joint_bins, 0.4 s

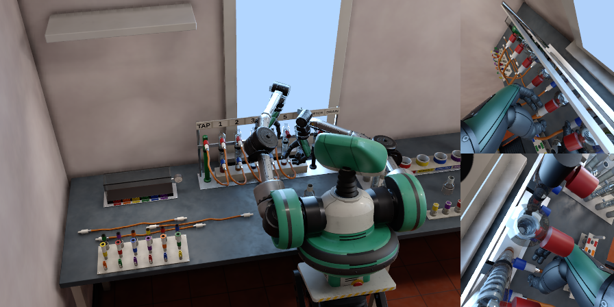R joints 99 12 -81 66 -96 95 -26, 604 24 129, 12 62 -78, -15 -76 -63, 29, tips 15 25 124, 24 69 125, 6 69 125, -10 40 66, -21 40 60. L joints 125 5 -117 40 -65 112 -62, 606 104 245, -19 -36 -91, 9 -93 34, 26, tips 15 -27 124, 24 -67 125, 6 -68 125, -10 -40 66, -22 -39 58. Torso joints 176. Base. Camera -1059 557 1520, 78 -12 -62, -17 -98 -2

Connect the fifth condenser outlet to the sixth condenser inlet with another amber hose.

131 150 133 162 134 137 140 77 128 128 128 128 128 128 128 128 128 128 128 128 128 128 128 148 156 131 172 128 128 135 71 128 128 128 128 128 128 128 128 128 128 128 128 128 128 128 128 128 128 128
